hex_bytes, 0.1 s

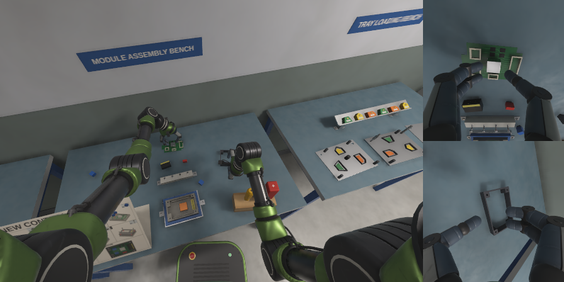R 91 778 416, -17 80 58, 14 -56 82, 38, tips 0 -28 129, 12 27 131, -12 27 131. L -231 836 583, 0 100 0, 98 0 18, 38, tips 0 28 146, 12 -27 146, -12 -27 146. Base. Camera 884, 0 82 58, 100 0 0

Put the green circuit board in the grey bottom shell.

800800800800800800B3B8008008008008008008008008008117FD850800800800B33800800800800800800800800800800800800
